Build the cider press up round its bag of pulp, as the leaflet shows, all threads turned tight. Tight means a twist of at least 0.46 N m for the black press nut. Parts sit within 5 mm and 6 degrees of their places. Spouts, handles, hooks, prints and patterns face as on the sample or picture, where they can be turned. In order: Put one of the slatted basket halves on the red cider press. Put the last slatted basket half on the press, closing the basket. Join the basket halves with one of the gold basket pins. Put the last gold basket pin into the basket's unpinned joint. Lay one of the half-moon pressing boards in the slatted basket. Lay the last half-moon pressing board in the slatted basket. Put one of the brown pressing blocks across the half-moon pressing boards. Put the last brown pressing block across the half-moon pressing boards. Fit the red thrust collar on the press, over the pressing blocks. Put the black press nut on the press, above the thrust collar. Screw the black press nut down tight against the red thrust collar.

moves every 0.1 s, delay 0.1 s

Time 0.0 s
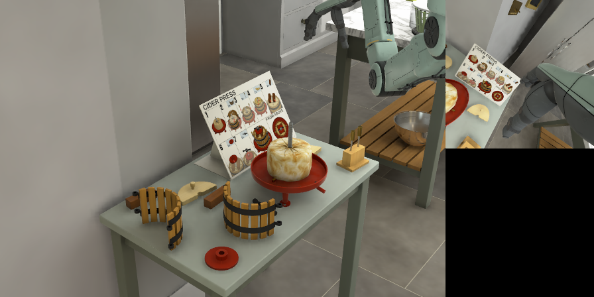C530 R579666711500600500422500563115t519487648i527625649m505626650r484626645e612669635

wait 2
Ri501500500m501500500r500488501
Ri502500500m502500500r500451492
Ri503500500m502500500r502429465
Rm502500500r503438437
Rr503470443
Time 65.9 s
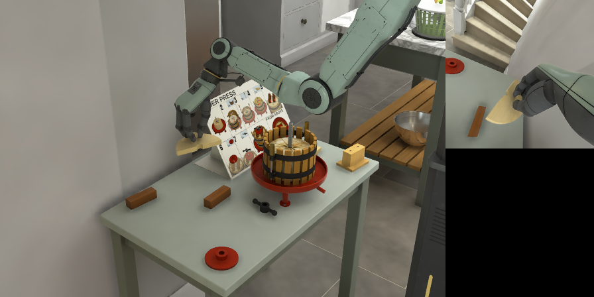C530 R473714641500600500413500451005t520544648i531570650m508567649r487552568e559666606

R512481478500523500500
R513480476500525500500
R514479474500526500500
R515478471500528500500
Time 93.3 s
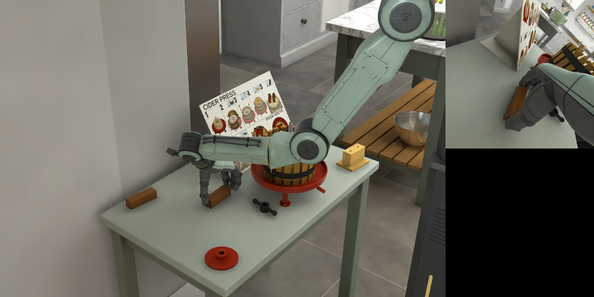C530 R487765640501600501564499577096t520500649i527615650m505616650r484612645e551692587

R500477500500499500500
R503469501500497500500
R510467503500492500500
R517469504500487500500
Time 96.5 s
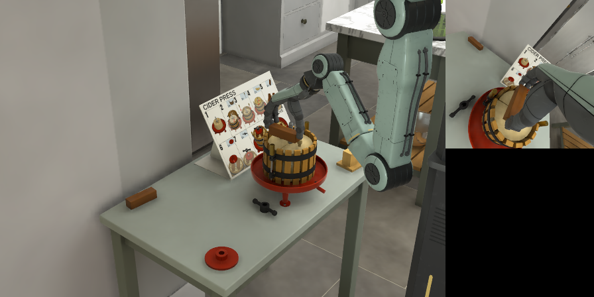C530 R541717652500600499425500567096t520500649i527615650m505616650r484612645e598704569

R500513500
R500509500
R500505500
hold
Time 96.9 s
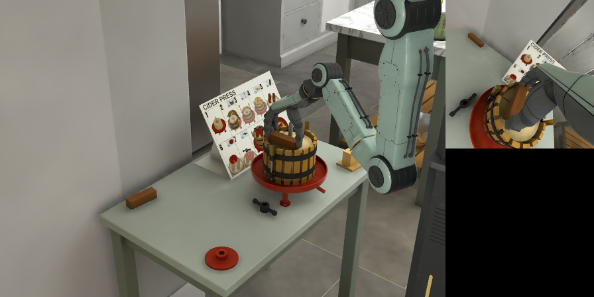C530 R541724652500600499426500567096t520500649i527615650m505616650r484612645e600704566

hold
Rt501510501i499492501m500497500
Rt500503500i500497500m500499500
Rt500499500i500501500m500501500
Rr500501500
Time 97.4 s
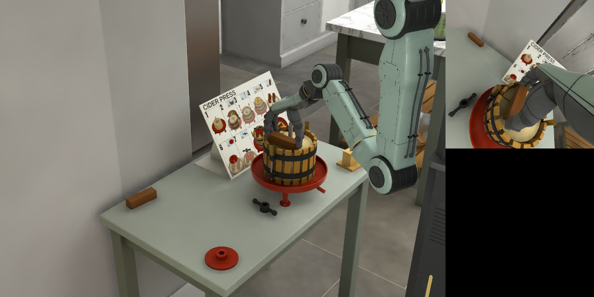C530 R541724652499600499426500567097t520500649i527615650m505616650r484612645e600704566

Ri500501500m500501500r500502500
Rt500500501i500501500m500501500
R500500500t500498500i500502500m500503500r500503500
Rt500498500
Rm500501500
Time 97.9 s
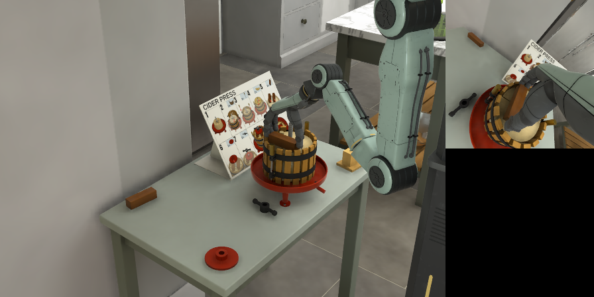C530 R541724652500600499426500567102t520497649i527618650m505619650r484615645e600704566

Rt500498500m500499500r500504500
Rt500498500
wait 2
R500494500
R499488499t500498500i500502500m500502500r500502500
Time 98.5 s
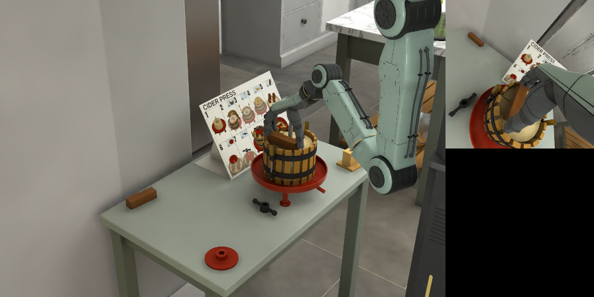C530 R541724652500600499426500567105t520494649i527619650m505619650r484619645e600704566

R496480499500498500500t500494499i500505500m500505500r500505500
R489476496500495499500m500505500r500505500
R473482491501488499500
R458492486501481499500
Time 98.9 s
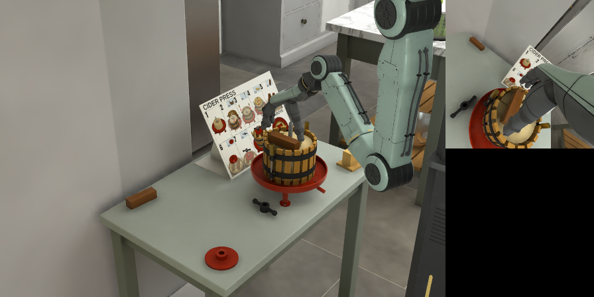C530 R539716651500600500423500564115t519489648i528624649m505623650r484624645e598704570

R450498483501478499500
R448502482502477500500
R450509482502477501500
R453516483501478501500
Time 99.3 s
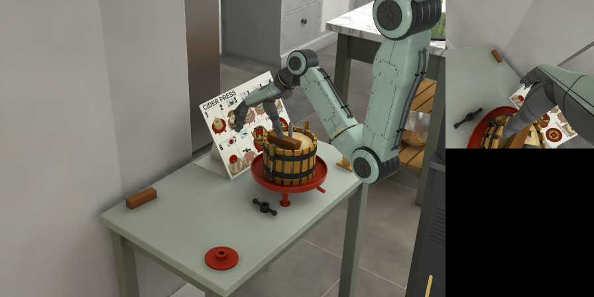C530 R518714645502600503407501537115t519488648i527624650m505624650r484625645e591703580

R455523484501479501500
R456527485501480502500
R456529485501480502500
R456529485502480502500
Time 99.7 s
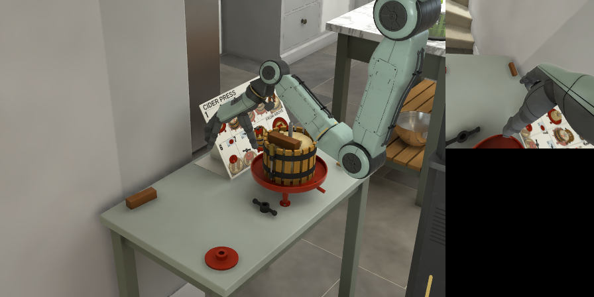C530 R498723639501600505400500506115t519488648i527624650m505624650r484625645e584702585

R457529484502481502500
R457529484501481502500
R456529485501480502500
R457528486502480502500
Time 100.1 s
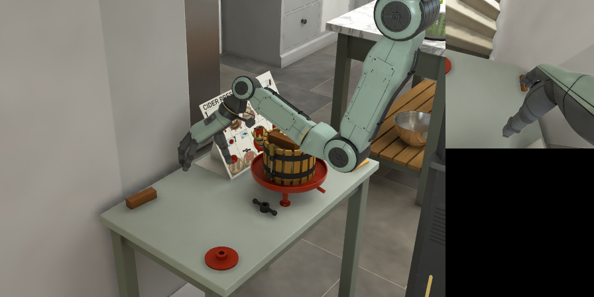C530 R481734633498600507402500480115t519488648i527624650m505624650r484625645e574700590

R459527486502481502500
R461525487501483502500
R464523488501484501500
R468521489501485501500
